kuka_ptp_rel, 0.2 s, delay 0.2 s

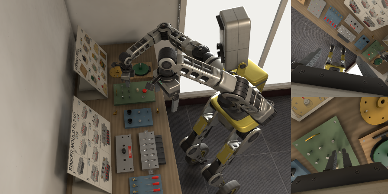R joints 76 86 -88 95 -92 78 -131, 369 -492 866, 0 0 -100, -63 -77 0, 18. L joints 143 -5 -125 35 -30 115 -144, 446 40 1303, 0 0 -100, 0 -100 0, 110. Torso joints 389. Base. Camera 861 649 2166, -31 -58 -76, -86 50 -3

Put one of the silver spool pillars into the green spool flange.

R: PTP_REL {A1 -0.33, A2 -0.18, A3 -0.19, A4 -0.16, A5 -0.09, A6 -0.52, A7 0.04}
